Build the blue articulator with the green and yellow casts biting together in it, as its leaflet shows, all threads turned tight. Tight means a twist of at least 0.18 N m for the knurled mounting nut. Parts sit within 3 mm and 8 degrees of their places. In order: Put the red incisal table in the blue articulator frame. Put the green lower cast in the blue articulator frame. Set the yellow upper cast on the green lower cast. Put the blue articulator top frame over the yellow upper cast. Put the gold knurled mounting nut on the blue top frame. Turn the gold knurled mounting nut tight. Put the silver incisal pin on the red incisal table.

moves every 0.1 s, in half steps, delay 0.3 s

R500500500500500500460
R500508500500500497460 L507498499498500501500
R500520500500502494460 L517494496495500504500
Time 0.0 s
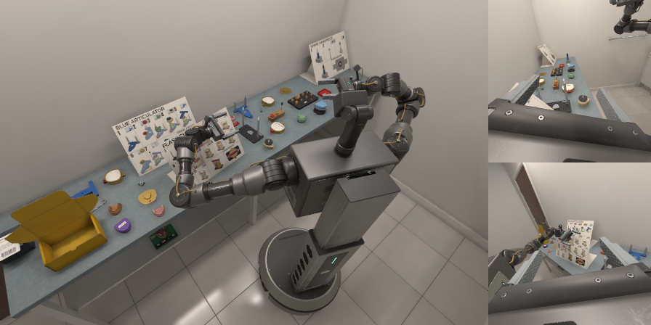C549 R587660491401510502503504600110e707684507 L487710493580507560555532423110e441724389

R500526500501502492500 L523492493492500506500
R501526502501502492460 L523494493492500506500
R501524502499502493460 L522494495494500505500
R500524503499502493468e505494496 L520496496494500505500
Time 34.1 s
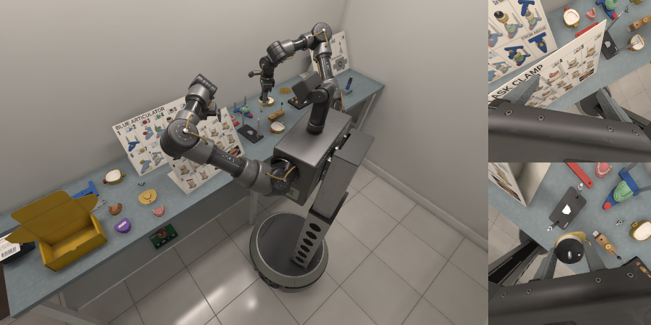C549 R528713545493600498489501599049e592635564 L458694477501591541600500499110e452638387

R497532539498482507500
R493546553496474508500
R488560563498468510500
R483568567499464508500
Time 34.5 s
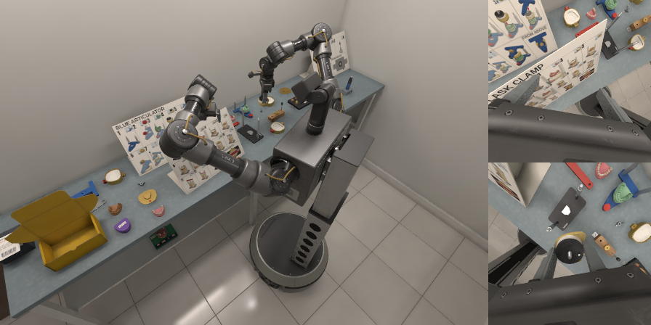C549 R528715547492600498485501599049e593637567 L458694477501591541600500499110e452638387

R479572568501462507500
R475574569500460506500
R469570568500460503500e467554520
R463568571500460500500
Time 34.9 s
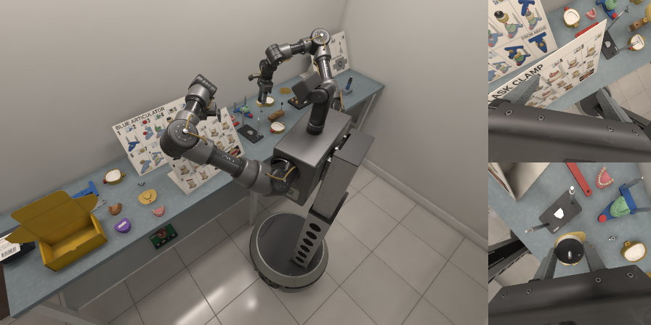C549 R525727560487599494463501593049e594648573 L458694477501591541600500499110e452638387

R456560572503462497500e434544503
R451550575507462496500e422540495
R447538579510462494500
R446526585513464491500
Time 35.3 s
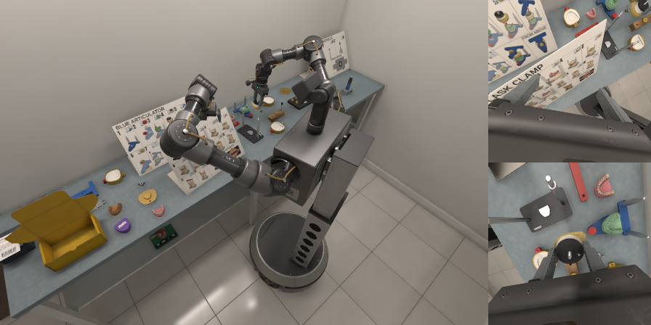C549 R519742574489599490439501580049e585657576 L458694477501591541600500499110e452638387

R450514587515466490500e390526460
R458506583513470491500
R470506557510480494500
R483508530507490496500
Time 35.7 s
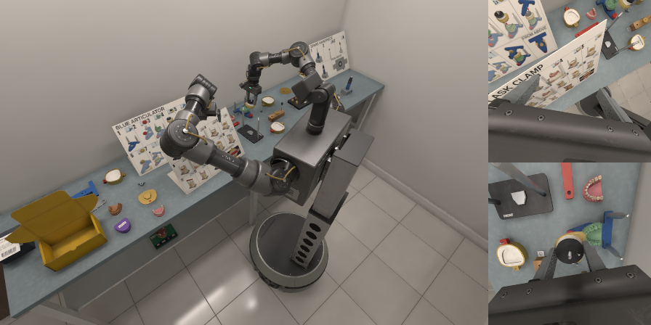C549 R509749590496600494422500562049e566663571 L458694477501591541600500499110e452638387

R494508508
R498504501
R500500500
hold
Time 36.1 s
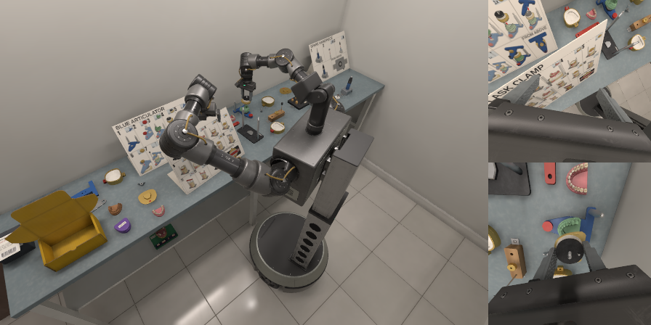C549 R504751600500600500414500552049e556667566 L458695477501591541600500499110e452638387

hold
hold
hold
hold
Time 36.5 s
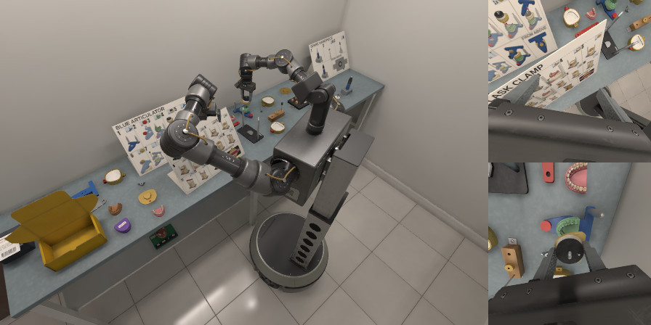C549 R504752600500600500414500552049e556668566 L458694477501591541600500499110e452638387

hold
R495504491
R490510482498500501500
R489516478500498503500
R490516482500498503500
R494516490
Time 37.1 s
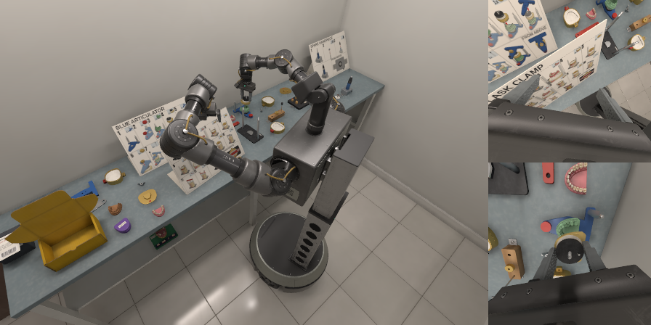C549 R503753599500600500415500552049e555668566 L458694477501591541600500499110e452638387

R496516495500500500513
R499512498
hold
hold
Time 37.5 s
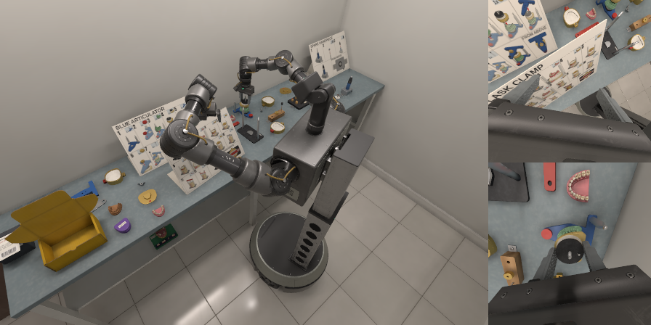C549 R502756596499600500414499551049e556670567 L458694477501591541600500499110e452638387

hold
R503500500
hold
hold
hold
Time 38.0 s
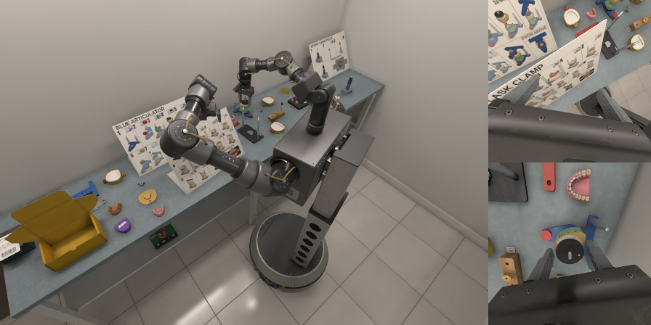C549 R502757596499600500414499551062e556670567 L458694477501591541600500499110e452638387

R500486500 L498506488500500500460
R500472500 L496514474500500500460
R499452498 L493528446503502500460
R500440494498500501500 L488538421503502500460
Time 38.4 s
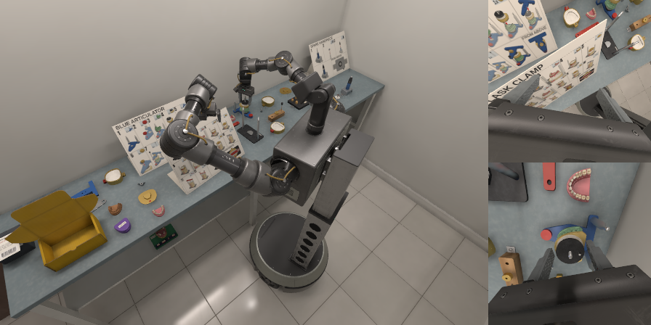C549 R502756596499600500414499551062e556670567 L458695476501591541600500498110e452639386

R503434476491502505500 L482550405504504499460
R508436454484506509500 L480556399504504499500
R512434434479512512500 L481560401504504499500
R518426422476516515500 L480562402503504500500e503560392
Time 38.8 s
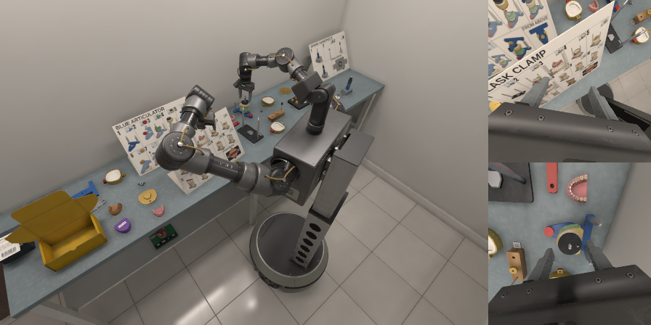C549 R502746595497600498414499552062e558663566 L456702463501591542600500497061e449646372

R516422413477520517500 L477564404503504500500
R512422406479524515500 L474566404504504499500
R502430401482528513500 L472566406506506500500
R494436397485532513500 L468566404507506499500
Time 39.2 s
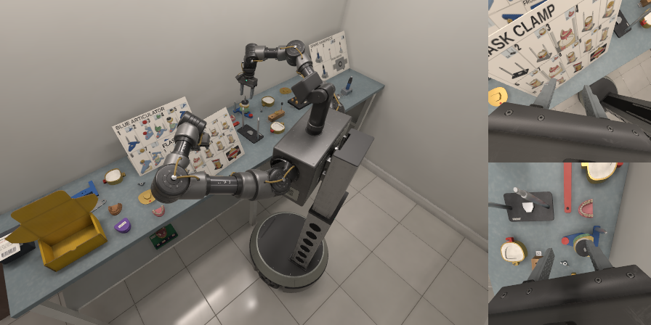C549 R505732580487598484420499560062e573656571 L451714444503589545600500494050e449659350

R487444395486534512500 L470558402507506499500
R482450395488536510500 L473552397506506498500
R476458392491536508500 L482534392506506500500
R473466394494538508500 L486516388506506500500
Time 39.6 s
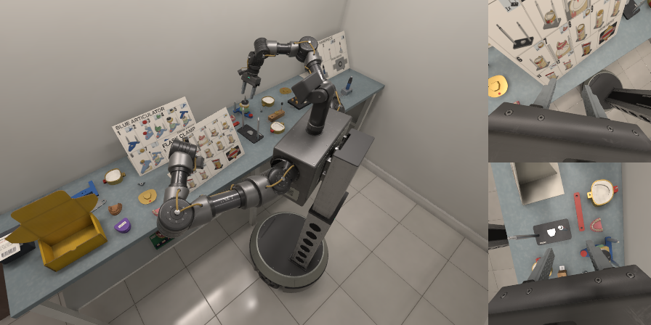C549 R504719561474594479434499575062e584654574 L445727425505587549600500490050e455675330

R473472397495536507500 L493496383506506500500
R476478410497532505500e466474476 L499482391504506499500
R484486440497522503500 L504480421503504497500
R492494472e491490492 L503484458502502499500e523506481
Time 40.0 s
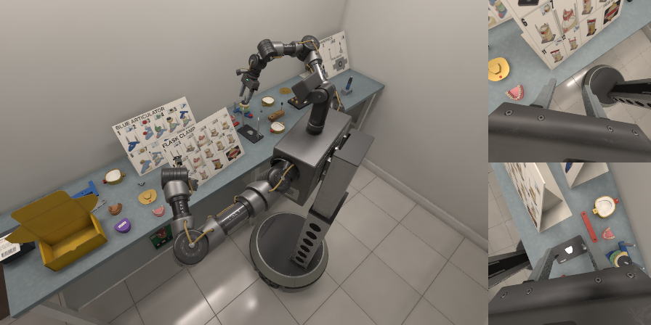C549 R499712540464592483455500589062e582653573 L442731403507585553599500486050e467687314

R499498496 L502490480e516494491
R500500500500502500500 L503490485e517490489
R500498497 L504490480e517488489
R499496493500502500500 L503492479e515488490
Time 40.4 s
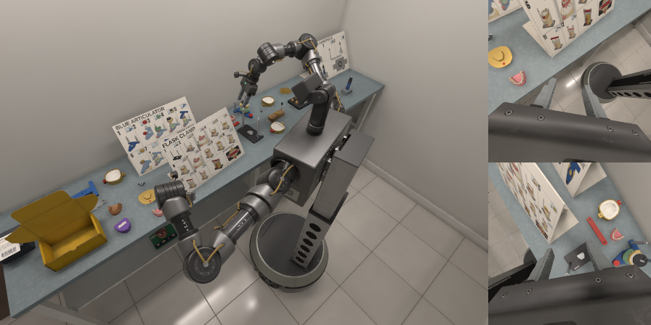C549 R497710532462591485464500593062e579650570 L443728391509583555599500484050e474690309

R498498491500502500500 L502492477e516490491
R498500494 L502492480502502499500e515492490
R499500496500502500500 L503490482e516488491
R499498496 L502490480e516486491
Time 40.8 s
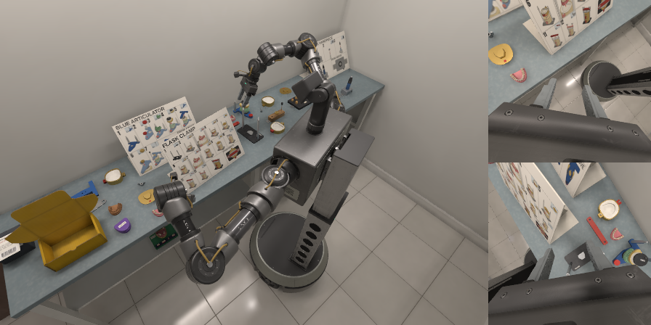C549 R497709531462591486466500594062e578649570 L443727387509583554599500484050e477688307

R500500494500502500500 L505486469e524482485
L509472440502502499500e546464474
L516454413503502500500e571438469
L518446404503502500500e583416471
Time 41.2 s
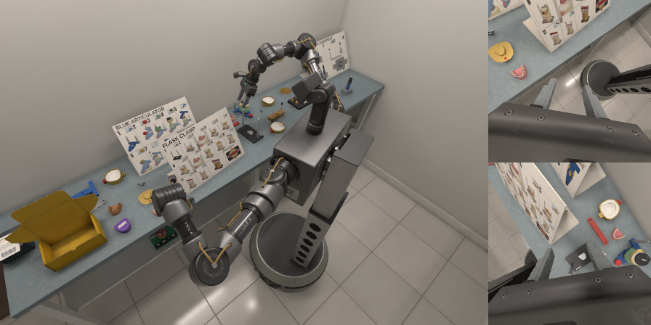C549 R496709530462591486467500594062e577649569 L444724382510583555599500483050e480686304

R503498500 L519450418503502500500e574412485
L513462441e557420496
L507478465e538442502
L501492483
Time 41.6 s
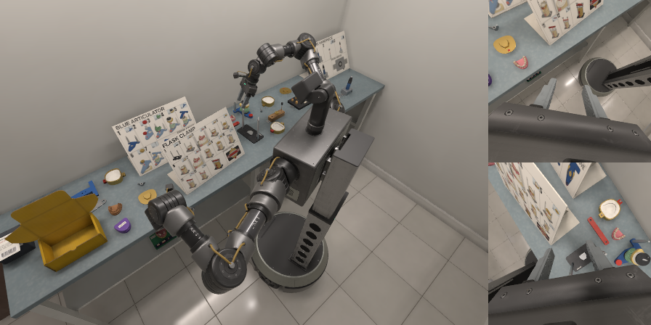C549 R497709530461591487467500594062e577649569 L447715365510582556598500482050e495671299

hold
hold
hold
hold
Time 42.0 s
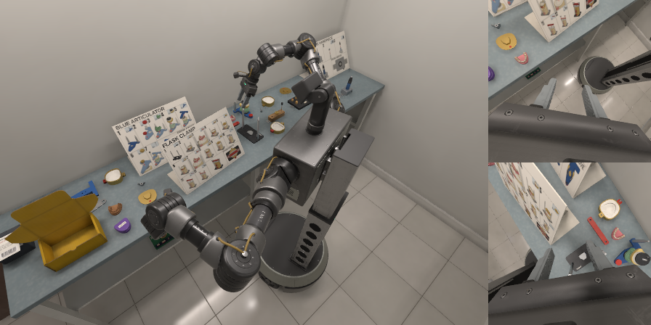C549 R496709530461591487467500594062e577649569 L448712361511582557598500481050e500664299

R500494500e500494500 L501492502e498492501
R500480500e500480500 L501478502e498478501
R500460500e500464500 L500462500e498462501
R500446500e502452499 L502448499e498452501
R500444500e502450499 L502444499e500448503
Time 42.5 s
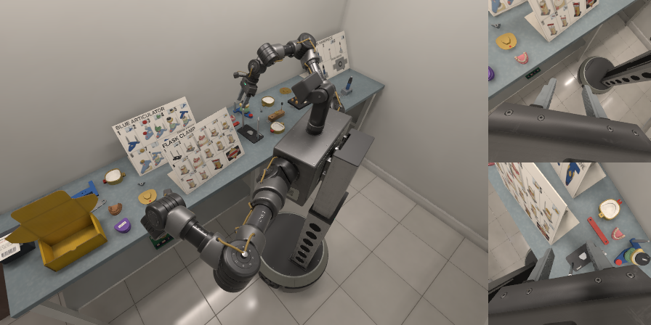C549 R496708530461591486467500594062e577647569 L448711361511582557598500482050e500662299

R500450500e502452499 L500448500e498450501
R501456502e501456502 L498454501e498454501
R500462500e500458503 L500462500e499460498
R500474500e498468504 L500474500e500468497
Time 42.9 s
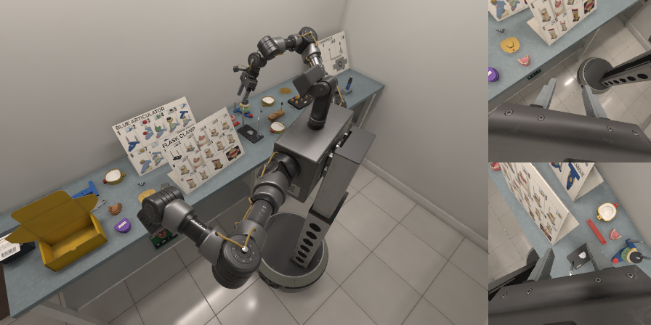C549 R496698530461591487467500594062e577638569 L448701361511582556598500482050e500652300

Re500484503
hold
hold
hold
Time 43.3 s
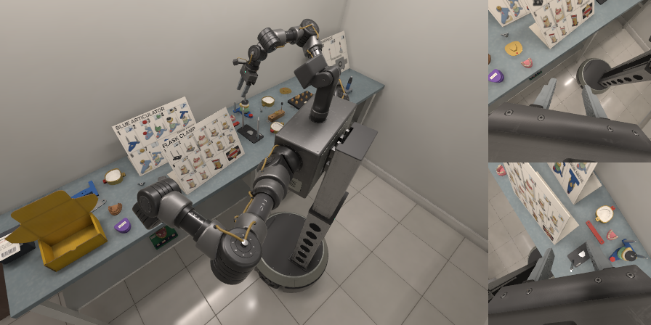C549 R496692530461591486467500594062e577631569 L448695361511582557598500482050e500646299

hold
hold
B500500498
B500500493
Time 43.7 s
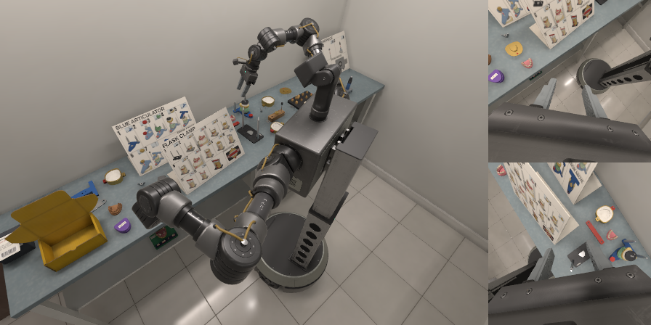C549 R496692530461591486467500594062e577631569 L448695361511582557598500482050e500646299

B500500486
B499500480
R503500503 L501498504500502500500 B499500474
B499500469
L501500502 B499500464
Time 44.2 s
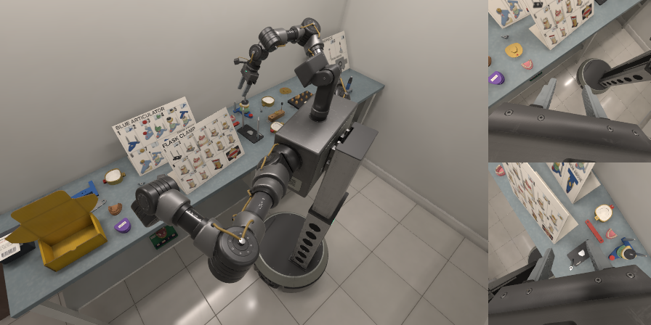C549 R499692532461591488469500595062e582631569 L446695364512582556598500479050e496646302

B499500459
B499500453
B498500447
B498500443
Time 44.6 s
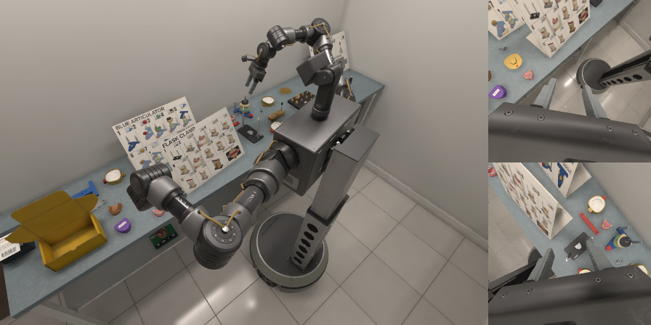C549 R510692539460591491478500598062e597631568 L441695377518582555595500469050e484646311

R503500500 L501498502 B498500439
R503500500 B498500436
B498500431
L501500502 B498500427
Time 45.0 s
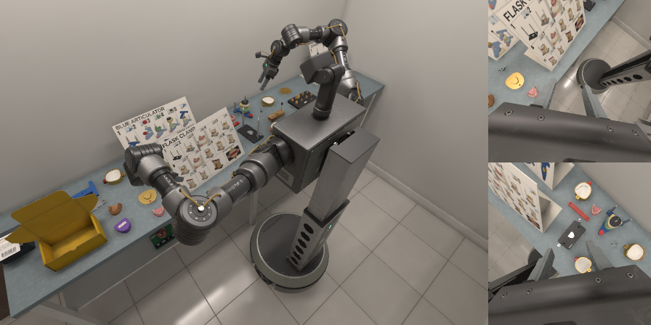C549 R528692549459591497494500600062e620631564 L436695399526582551589500455050e467646329

B498500422
B497500421
R503500500 B497500418
R503498500500502500500 B497500416
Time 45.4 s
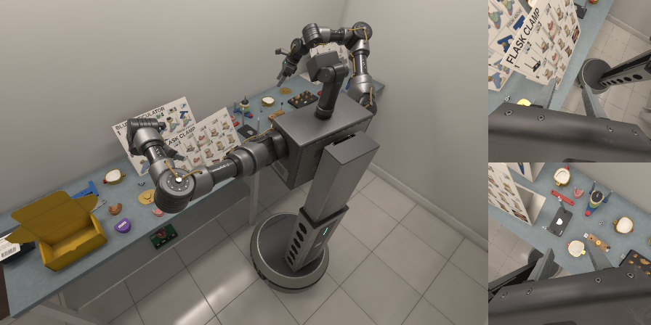C549 R555692557460591506514500599062e648631553 L434695429536582545578500438050e449646354

R502498499 B498500413
B498500412
B497500410
L501498502 B497500410
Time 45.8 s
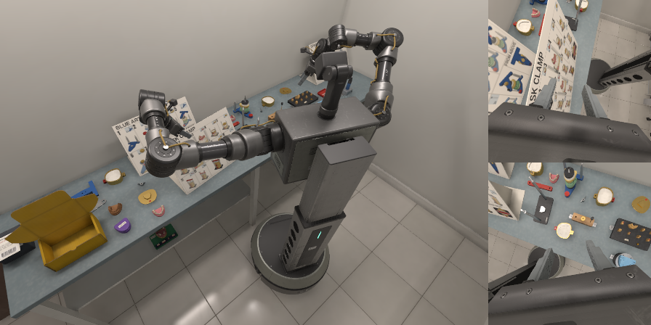C549 R587692559462591515538500593062e677631533 L440695463546582535561500421050e437646387

B497500409
B497500409
R502500499 L500500500 B497500410
B498500410
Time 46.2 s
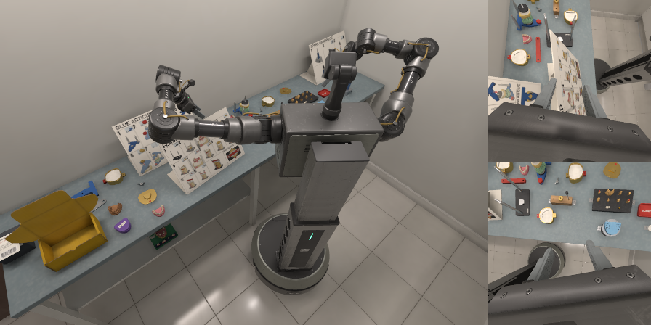C549 R622692553467591524560500580062e702631504 L454695498553582522539500408050e432646426

B498500412
B497500414
B497500415
B497500417
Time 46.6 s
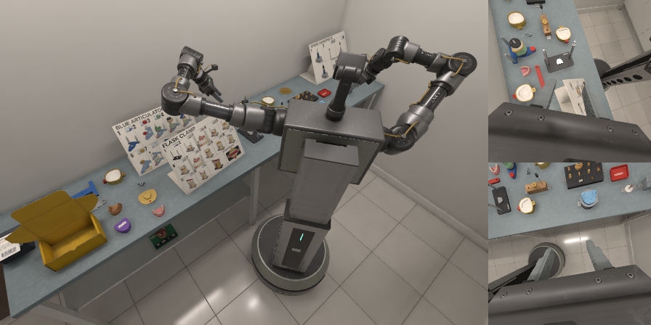C549 R654692538475591532579500562062e719631470 L478695528557582508514500401050e438646464

B497500420
B497500423
L499500498 B498500426
B498500430
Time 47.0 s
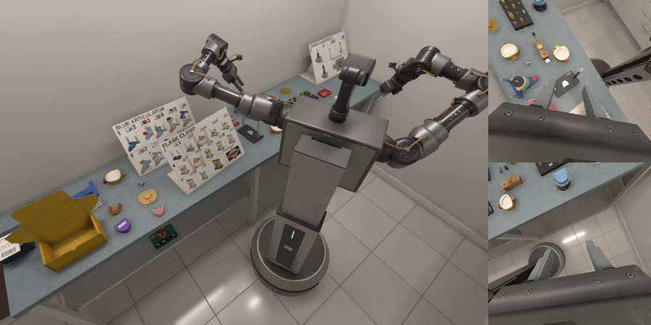C549 R679692517483591537591500541062e726631436 L506695550557582494490500401050e452646496

R498500501 B498500434
B498500438
B498500443
B498500449
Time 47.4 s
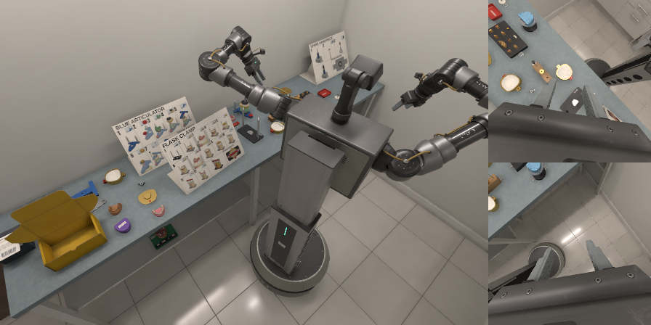C549 R696692494491591540598500521062e725631406 L534695562555582482470500405050e469646521

L497500500 B498500452
B499500458
B499500464
B499500470
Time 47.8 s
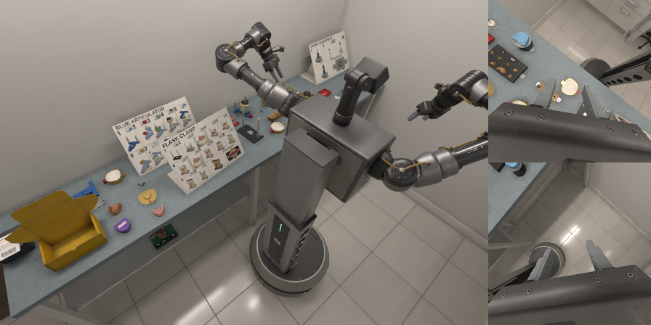C549 R706692475498591541600500505062e721631384 L557695568551582474455500411050e485646537

R498500501500498500500 B499500475
L497500500 B499500481
B500500486
R500498503 L497500500 B500500492
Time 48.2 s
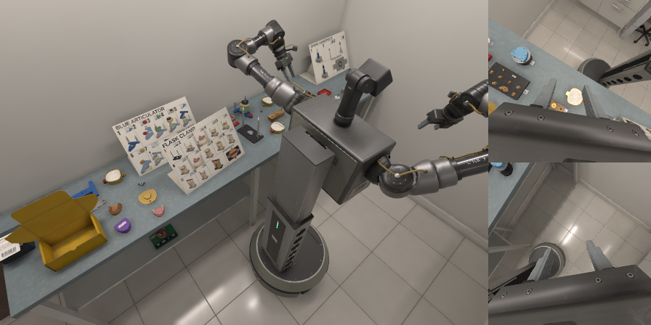C549 R711692462502591541600500495062e717631371 L572695570548582469446500416050e496646545

B499500498
B494500502
B488500505
B481500508
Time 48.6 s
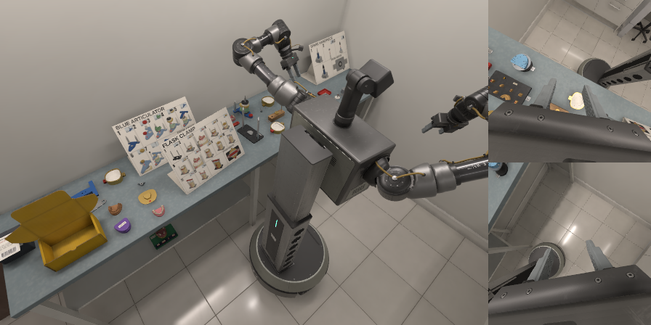C549 R712692457503591541600500492062e715631368 L576695570547582467443500418050e499646547

R493498495 B474500510
B467500512
B461500514
B455500517
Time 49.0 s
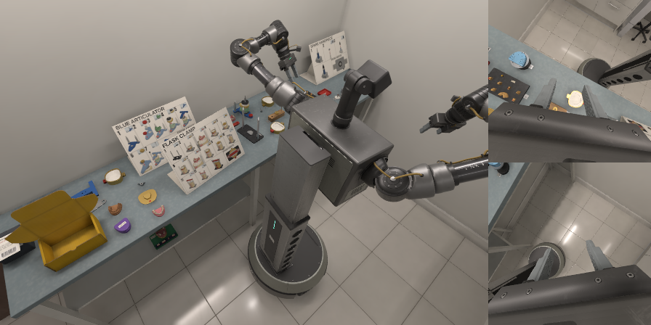C549 R707692457502591541600500494062e710631367 L570695567548582468444500417050e491646542

R499498498 B449499519
B444499521
L495498497 B440499521
B435499522
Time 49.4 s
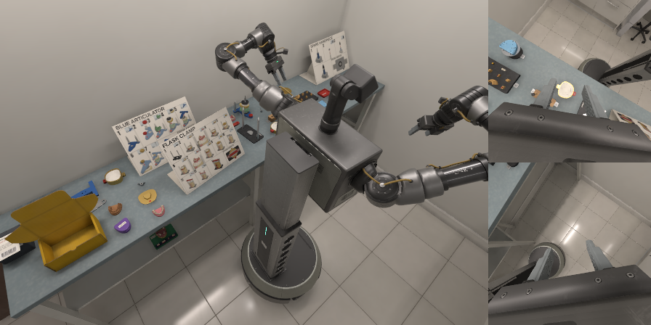C549 R691692453501591541600500498062e697631363 L549695558549582469448500415050e470646528

B432499525
R499500498 B429498526
B426498527
B426498526
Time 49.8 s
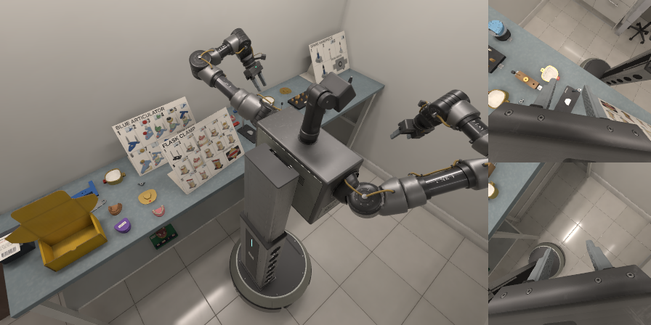C549 R666692446498591541600500504062e678631356 L518695541551582473453500412050e441646506

B424498526
B424498527
B424498527
B423498527
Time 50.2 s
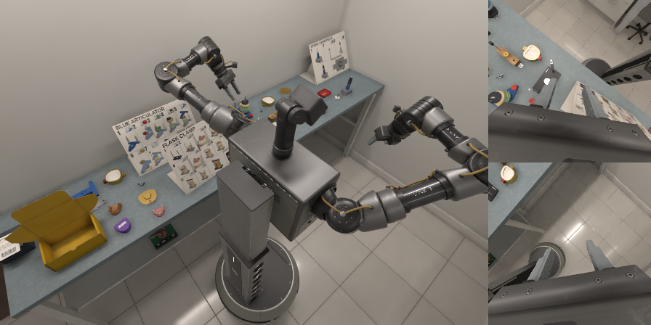C549 R641692438495591540599500511062e662631350 L487695522553582476459500409050e416646485

B426498526
B427498526
B431498524
B434499523
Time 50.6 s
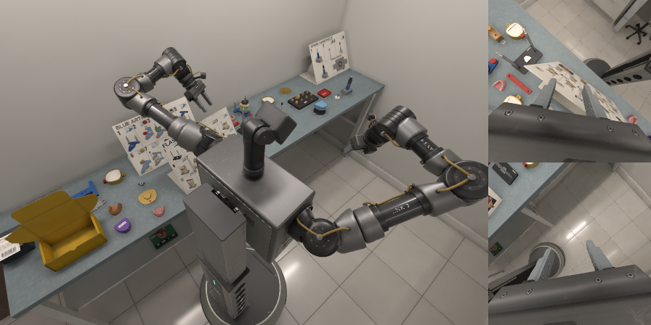C549 R610692423492591540598500520062e636631337 L449695494555582481468500405050e378646447

B438499521
B443499521
B449499520
B453499517
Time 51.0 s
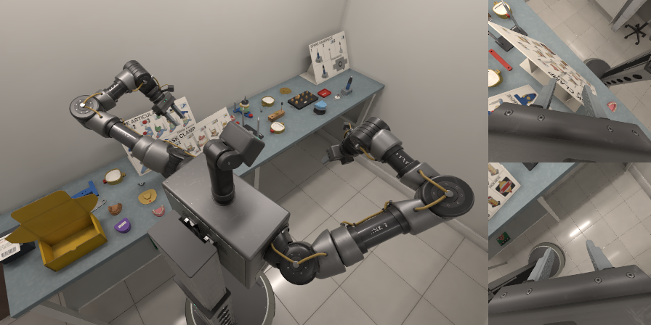C549 R586692410489591539596500527062e618631325 L420695469556582485474500403050e353646418

R504502502 B459499514
B465499512
B472500509
B478500506
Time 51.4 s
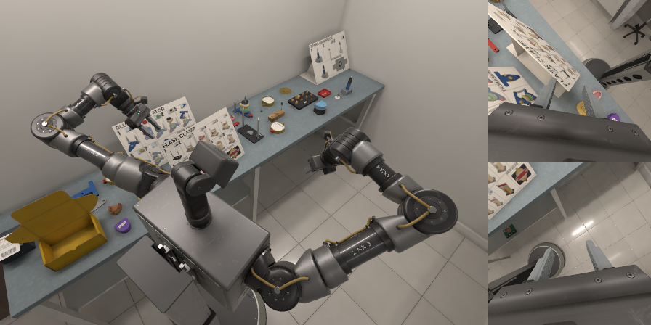C549 R568692399487591539595500532062e606631317 L399695449557582488480500402050e336646396

B486500505
B493500504
hold
hold
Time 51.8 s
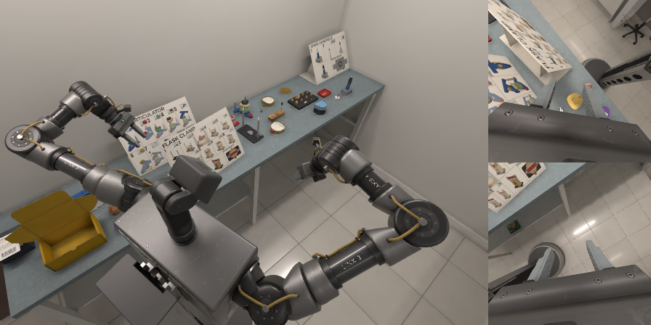C549 R560691392486591539594500534062e600631312 L390695438557582490482500402050e329646386

hold
hold
hold
L487506498501498502500e500488487
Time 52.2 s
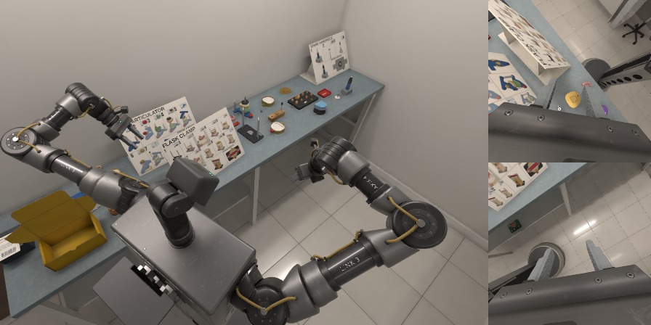C549 R559692392486591538594500535062e600631312 L389695438557582490482500402050e329646385

L476518499500494503500e499474472
L453534498500486506500e500464453
L432548494502480509500e494476447
L414558492502476512500
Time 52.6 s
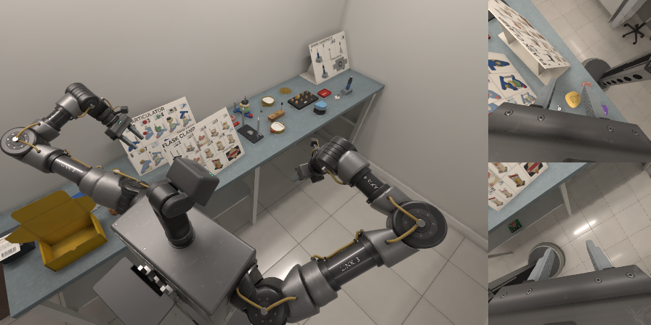C549 R559692392486591538594500535062e600631312 L388696438556582490483500401050e329644383

L406566491502476512500
L400570490500474513500
L400570493500474513500
L403568493499474514500
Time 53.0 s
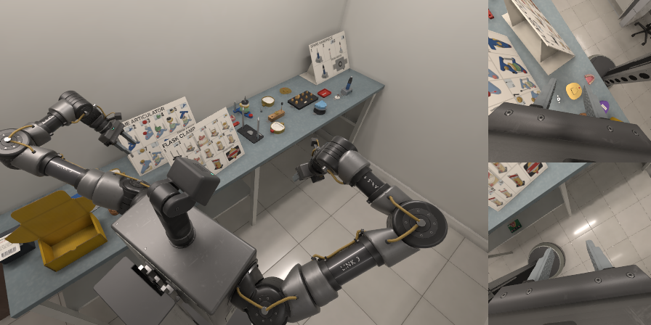C549 R559692392486591538594500535062e600631312 L374705436552585498497500400050e327641373

L403568491499474514500
L402568489499472514500
L402568489498474513500
L400570490496474514500
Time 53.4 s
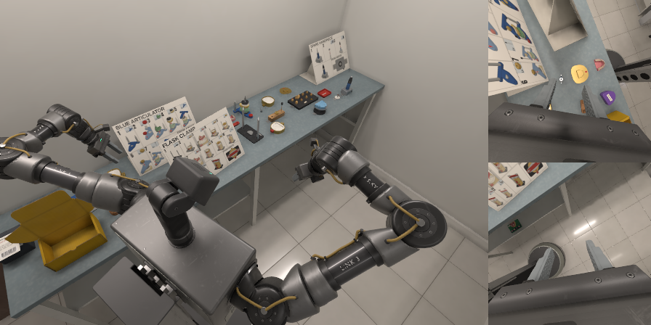C549 R559692392486591538594500535062e600631312 L355719435545589506514500401050e325643367

L403568491496474514500e493528504
L403568491496472514500e491534505
L403566491495474512500
L402568489495474512500
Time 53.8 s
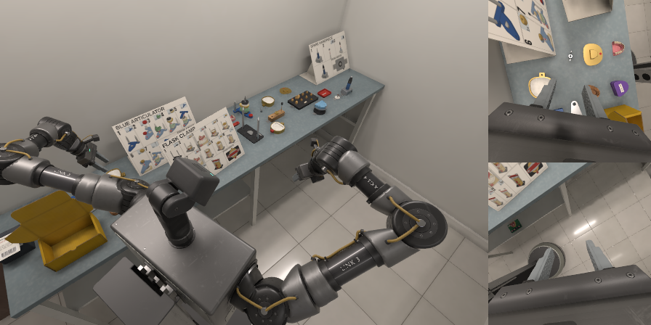C549 R559692392486591538594500535062e600631312 L335733433535593512532500405050e324647366

L403568491495474512500
L404568489495474512500
L411564491495476510500
L431562493496480508500
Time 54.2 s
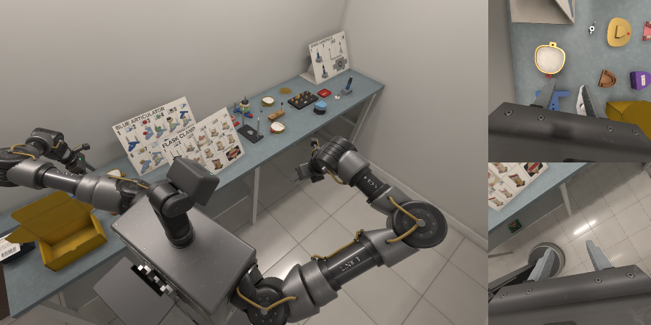C549 R559692392486591538594500535062e600631312 L315747431526596514549500413050e323654369

L455560496497486505500
L480550498498494504500
L494536500
L500520500
